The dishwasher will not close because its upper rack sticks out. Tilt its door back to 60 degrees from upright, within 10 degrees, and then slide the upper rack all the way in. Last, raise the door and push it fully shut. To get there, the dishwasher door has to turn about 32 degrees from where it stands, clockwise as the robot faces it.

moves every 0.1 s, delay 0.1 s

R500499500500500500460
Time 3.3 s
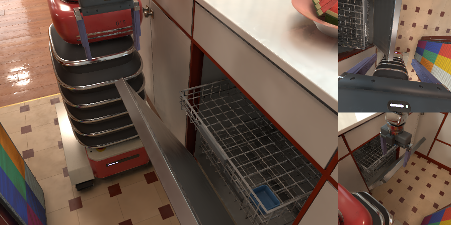C543 R461606427500600500408500460128

R503502497500500500460
R507506492500500500460
R512510487500500499460
R515513484501500498460
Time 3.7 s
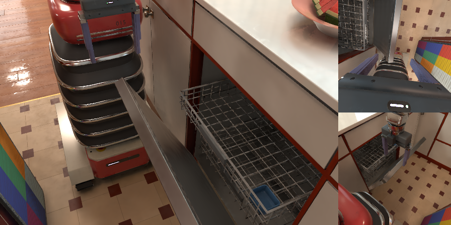C543 R463608424500600500408500460113

R516514483501500498460
R516514482501500498460
R517514482501500497460
R517514482501500496460
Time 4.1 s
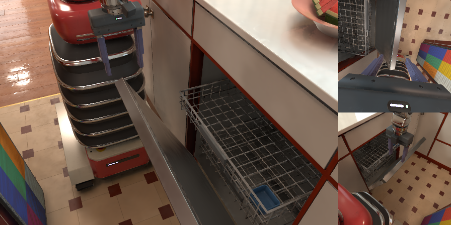C543 R470614417503600502408503460077

R517514482501500495460
R516514482501500495460
R516515482501500495460
R516515482501500495460
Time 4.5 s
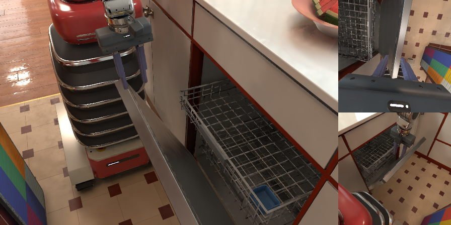C543 R477621409509599504409510460041

R516516483501500496463
R515516484501500496500
R515518486501500495500
R514519486501501495500
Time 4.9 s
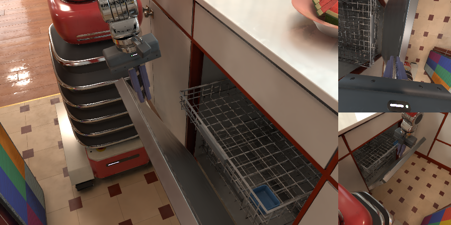C543 R484628402515599507410516461005

R514521487501501496500
R513521489501500497500
R512522491501500497500
R511523491
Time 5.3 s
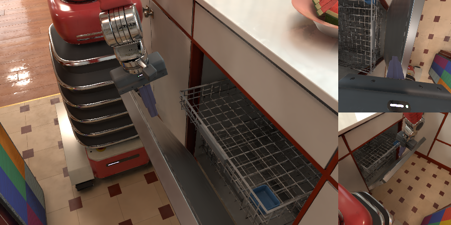C543 R490638397520598509410522461000

R510522492500500498500
R508518495
R505511497
hold
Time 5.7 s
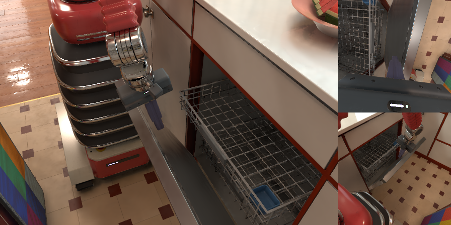C543 R494647394522597510411524461000

R500500500
hold
hold
hold
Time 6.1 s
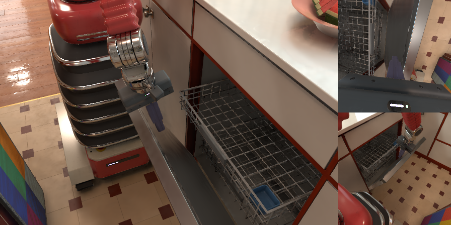C543 R495647394522597509411524461000

R500498500
R500497500
hold
hold
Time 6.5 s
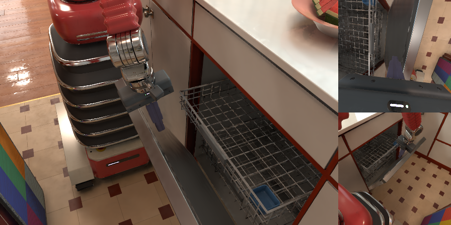C543 R495647393522597509411524461000

R499499500
R494501498
R488504495
R482508493
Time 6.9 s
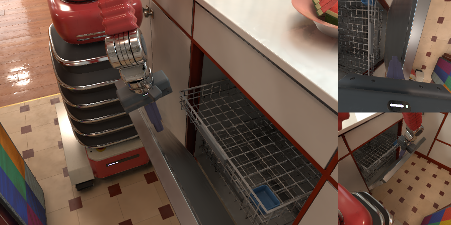C543 R493648393522597509411524461000

R478511491
R469517488
R464522485
R461526484
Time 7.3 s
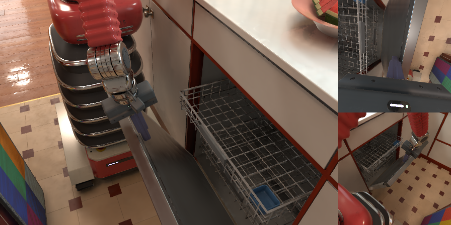C543 R482654388523597510411525461000

R460528484
R461530484
R462531485
R464533486
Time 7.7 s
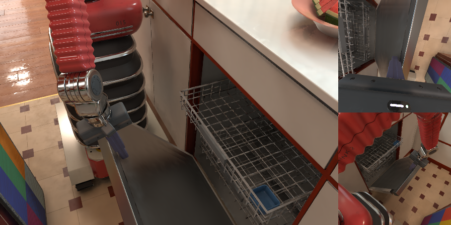C543 R466666381523597510411525461000

R465534486
R466536487
R467537487
R469538488
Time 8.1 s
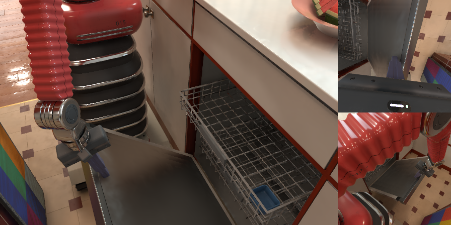C543 R451681375523597510411525461000

R471538489
R475536490
R479532492
R485524494
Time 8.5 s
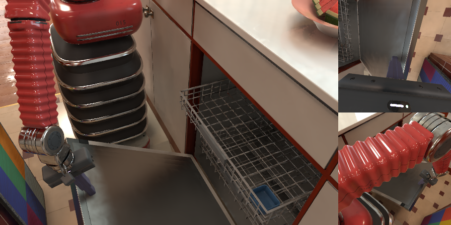C543 R440697370523597510411525461000

R490517497
R495508499
hold
hold
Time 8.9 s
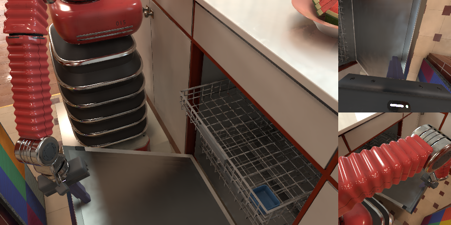C543 R436703368522597509411524461000

R509494504501500498500
R520489509502500496500
R534481514503500493500
R543476518504500490500
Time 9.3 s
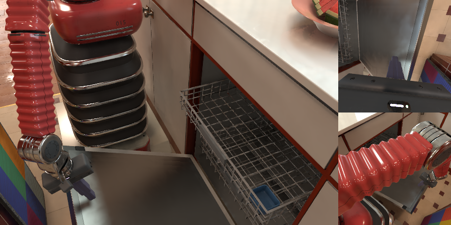C543 R442701371526596511412528462000

R548473520505500489500
R550472521505500489500
R551472521505500488500
R551472521505500488500
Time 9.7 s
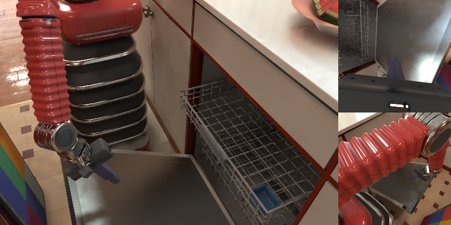C543 R462690379540590517417544464000

R551472521505500488500
R551473522506500488500
R552475521505500487500
R553479522505500487500
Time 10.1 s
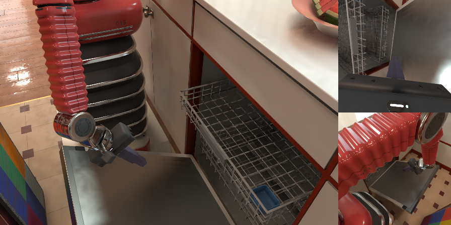C543 R484679389554580524426559468000

R553482523505500488500
R554485523505500488500
R555489523505500488500
R553493522505500488500
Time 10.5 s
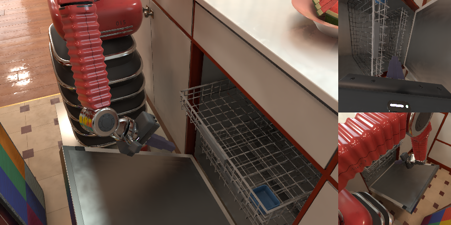C543 R507673399567568529437573473000

R548496520504500490500
R542497518503500493500
R534498515
R527499511500501498500
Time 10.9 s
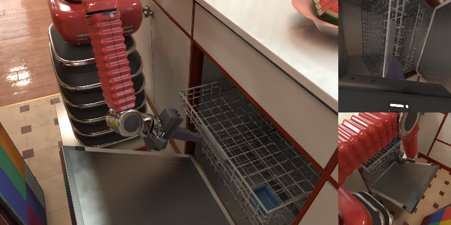C543 R526672407574558533446581477000

R525498510
R525499511
R524499511
R524499511
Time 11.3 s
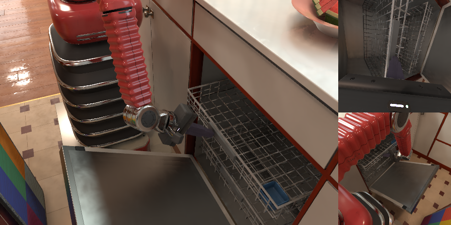C543 R537672412575558532447582477000

R524499510
R524499510
R523498510
R522498510
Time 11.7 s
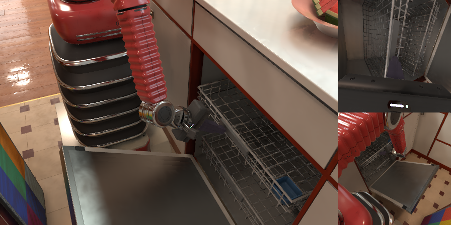C543 R547672416575558532447582477000

R517498508
R511499505
R507499503
R504499502
